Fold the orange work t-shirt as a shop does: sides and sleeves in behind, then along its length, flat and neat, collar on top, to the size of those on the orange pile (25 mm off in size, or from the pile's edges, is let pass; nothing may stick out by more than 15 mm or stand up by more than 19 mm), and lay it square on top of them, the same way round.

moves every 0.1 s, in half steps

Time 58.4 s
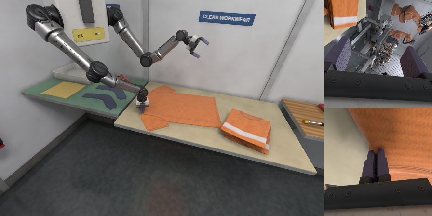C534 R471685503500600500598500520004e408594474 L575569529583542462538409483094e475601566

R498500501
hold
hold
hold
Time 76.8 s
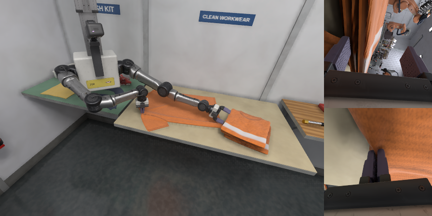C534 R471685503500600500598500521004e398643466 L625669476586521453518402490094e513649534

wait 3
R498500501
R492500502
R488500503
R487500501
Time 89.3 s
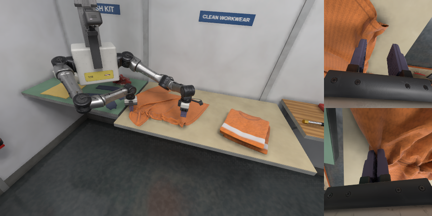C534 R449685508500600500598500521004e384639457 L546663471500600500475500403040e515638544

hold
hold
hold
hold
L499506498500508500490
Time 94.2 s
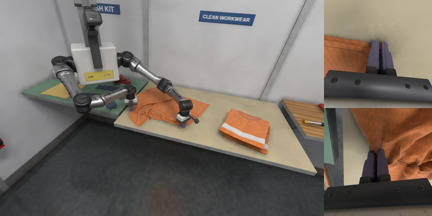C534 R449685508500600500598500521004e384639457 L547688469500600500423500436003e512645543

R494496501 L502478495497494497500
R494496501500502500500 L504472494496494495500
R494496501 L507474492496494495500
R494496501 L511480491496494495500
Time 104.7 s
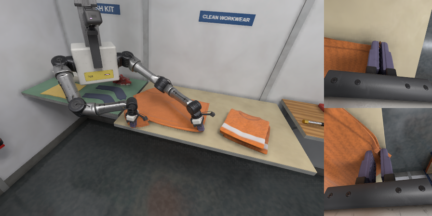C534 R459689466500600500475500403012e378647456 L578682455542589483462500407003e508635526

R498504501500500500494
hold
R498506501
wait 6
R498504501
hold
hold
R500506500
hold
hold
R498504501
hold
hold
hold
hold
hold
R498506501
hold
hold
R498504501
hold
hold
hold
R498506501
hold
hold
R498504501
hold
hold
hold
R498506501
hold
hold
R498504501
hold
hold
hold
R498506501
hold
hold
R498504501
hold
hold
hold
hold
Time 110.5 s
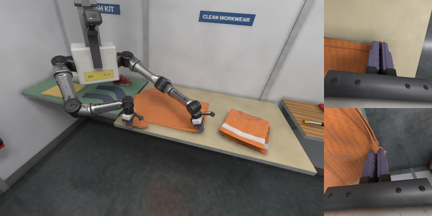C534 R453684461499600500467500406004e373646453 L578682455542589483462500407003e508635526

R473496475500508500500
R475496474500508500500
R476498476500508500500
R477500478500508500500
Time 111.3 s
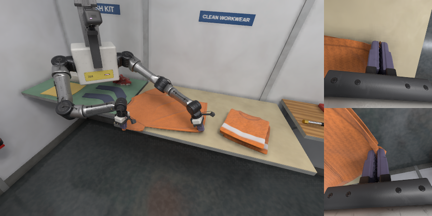C534 R445683453500600500459500409004e364647448 L578682455542589483462500407003e508635526

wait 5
R501500502
L502500504 B501499500
R503500505 L503500505 B502498500
R502500508 L503500507 B503498500
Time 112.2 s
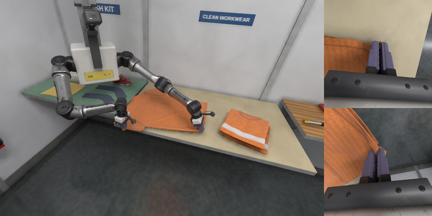C534 R445683453500600500459500409004e364647448 L578682455542589483462500407003e508635526

R502500510 L502500510 B504497499
R505500511 L505500515 B504496499
R504500514 L506502517 B505495499
R506500517 L506502517 B506494499
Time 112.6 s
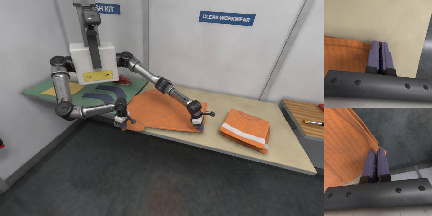C534 R444683453500600500459500409004e364647446 L578682455542589483462500407003e509637527

R507500519 L507500519 B507494499
R507500519 L507498521 B508493499
R508500523 L509498524 B509492499
R506500523 L508502527500498500500 B510492499
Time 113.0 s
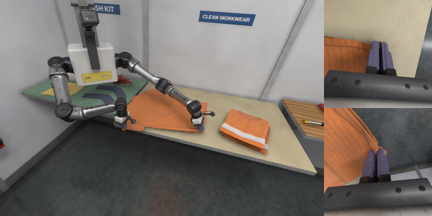C534 R444683453500600500458500409004e364648443 L578682455542589483462500408003e509638528

R509500524 L508502527 B510492499
R510498526 L512498530 B510491498
R510500531 L511500533 B510490498
R509500529 L509502533 B511490498
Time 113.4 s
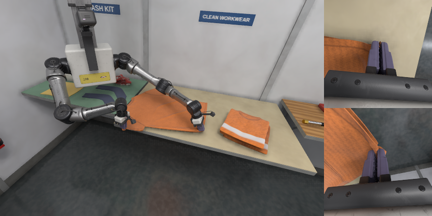C534 R444683453500600500458500409004e365649440 L578682455542589482462500408003e510640528

R510500531500498500500 L509502533 B512490499
R512500530 L513498534500498500500 B512490499
R512500532e518498510 L512500536 B512490498
R511500534 L510500537 B513489498
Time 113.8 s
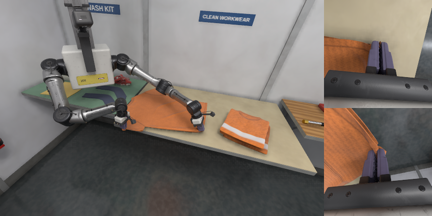C534 R445683453500600500458500409004e366650435 L578682455542589483462500407003e510641528

R509500533 L510500537e512496536 B513489498
R510500531 L511500534e511494534 B513489498
R513500534500498500500 L512500536 B513489498
R511500534 L512500536500498500500 B513489499
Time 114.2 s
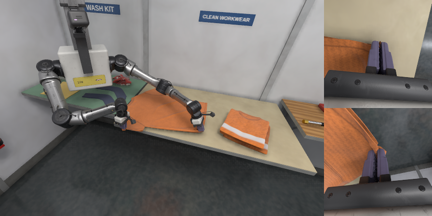C534 R445683453500600500458500409004e367650431 L578682454542589482462500408003e510641528

R511500533 L510502537 B512489499
R510500531 L512500536 B512490498
R508500532 L510500535 B512490498
R512498532 L512498532 B512490498
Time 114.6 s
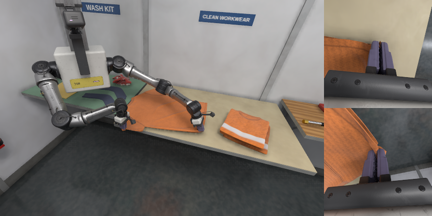C534 R444683453500600500458500409004e368651428 L578682454542589482462500408003e510640528

R509500529 L508502532 B512490498
R508502527 L510500531500498500500 B511491498
R506500528500498500500 L507500530 B510491499
R510500526 L511498528 B509492499
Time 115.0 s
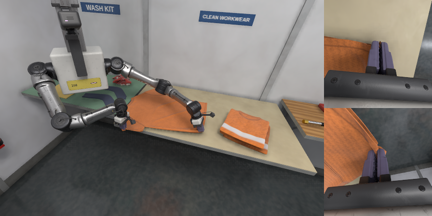C534 R444683452500600500458500409004e369652425 L578682454542589483462500408003e509640527

R507500525 L508502527 B509493499
R507500521 L509500524 B509493499
R507500519 L508498523 B508493499
R506500517 L505500520 B507494499
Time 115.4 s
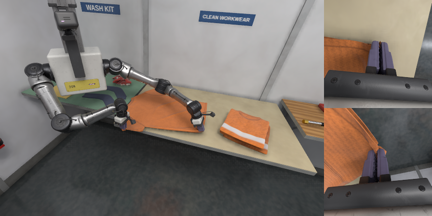C534 R444683452500600500458500409004e370652423 L578682454542589482462500408003e508639526

R504500518 L504502518 B506495499
R505500515 L505500515 B505496499
R503500512 L503500512 B505496499
R503500507 L504500509500498500500 B504497500
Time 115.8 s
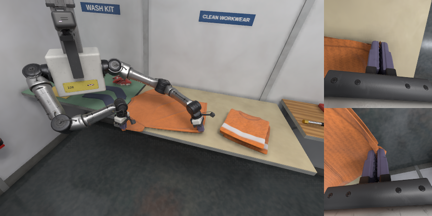C534 R444683452500600500458500409004e370652421 L578682454541589482461500408003e508638525

R501500506 L503500507 B503498500
hold
hold
L499500503
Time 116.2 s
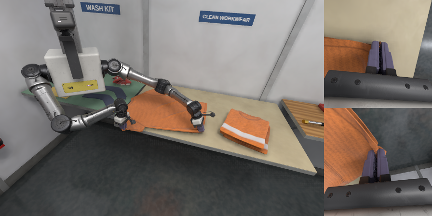C534 R444683452500600500458500409004e370652421 L578682453542589483462500407003e507638525

hold
hold
L500504500503498507500
L497508499505496515500
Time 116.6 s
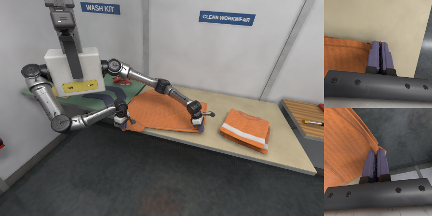C534 R444683452500600500458500409004e370652421 L578682454540590484463500407003e507638524

L495510498507492519500
L493512499508492523500
L493514499510492526500
L493514499511492528500
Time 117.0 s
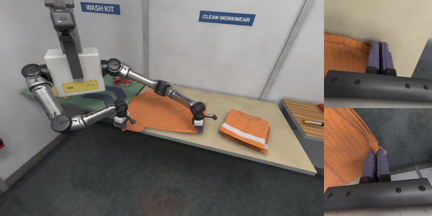C534 R444683452500600500458500409004e370652421 L577685454524597491468499405003e507638515

L493514499510490526500
L493512499509492524500
L496510500507494521500
L496508500506494517500
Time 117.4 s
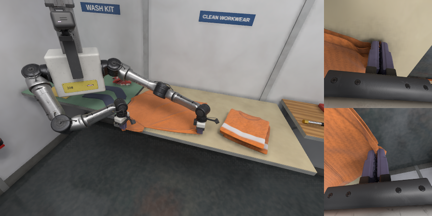C534 R444683452500600500458500409004e370652421 L576688454506600498473499404003e506634501

L496504500504496509500
L497502499
hold
hold
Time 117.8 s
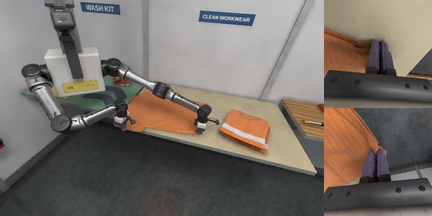C534 R444683452500600500458500409004e370652421 L575688454502600500475500403003e505632497

hold
L498502501500500500540
L498504501500500500540
L497504497500500500540
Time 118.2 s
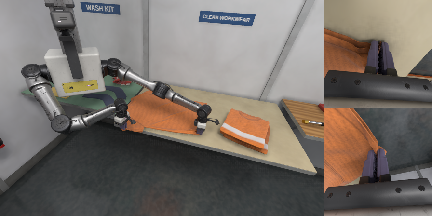C534 R444683452500600500458500409004e370652421 L575688454502600500475500403009e505632497

L495504489500500500540
L495502485500500500540
L494500483500500500533
L494502483
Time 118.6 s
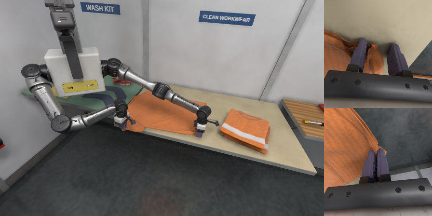C534 R444683452500600500458500409004e370652421 L574688450502600500475500403045e505632494

L495502485
L495500485
L496502486
L498502490
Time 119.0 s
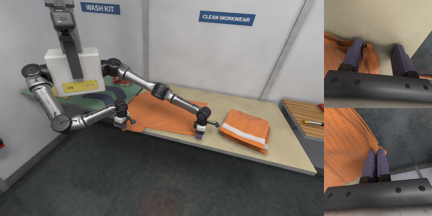C534 R444683452500600500458500409004e370652421 L573688447502600500475500403056e504630490

L497498493
L492484493
L489468494
L491456495
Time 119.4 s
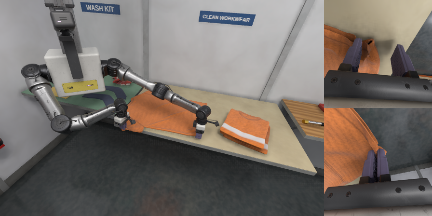C534 R444683452500600500458500409004e370652421 L571684446502600500475500403056e504631493

L493456494
L496472495
hold
hold
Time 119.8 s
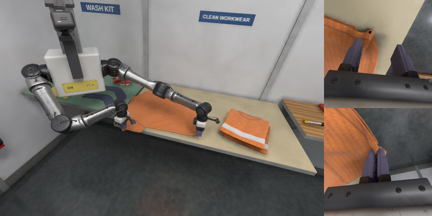C534 R444683452500600500458500409004e370652421 L571679445502600500475500403056e506631496

hold
L502502504500500500464
L504502509
L505504515
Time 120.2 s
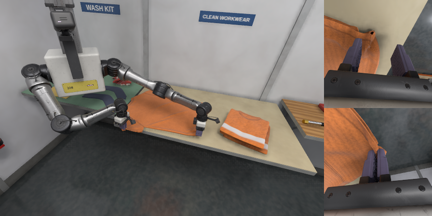C534 R444683452500600500458500409004e370652421 L571679446502600499475500403056e506631496

L505506520
L507508521
L507508521
L504514514
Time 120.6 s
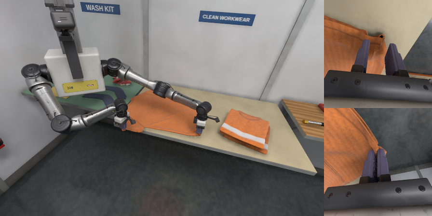C534 R444683452500600500458500409004e370652421 L573681451502600500475500403027e506632500

L501520506
L500524500
L499524498
L500522500
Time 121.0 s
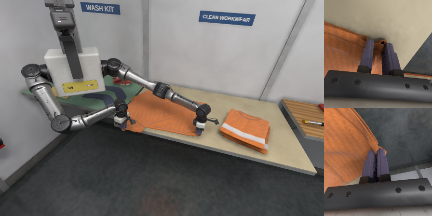C534 R444683452500600500458500409004e370652421 L572686451502600500475500403020e506633499

L501518502
L500516500
L500514500
L500510500
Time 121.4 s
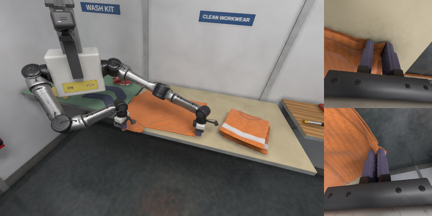C534 R444683452500600500458500409004e370652421 L573689451502600500475500403020e505634498

hold
hold
L497508499500500500540
L497508499500500500540
L497508499500500500540
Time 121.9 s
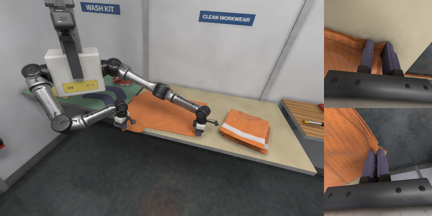C534 R444683452500600500458500409004e370652421 L573689451502600500475500403020e505634497

L498510501500500500540
L498510501500500500540
L496510502500500500540
L497510503500500500534
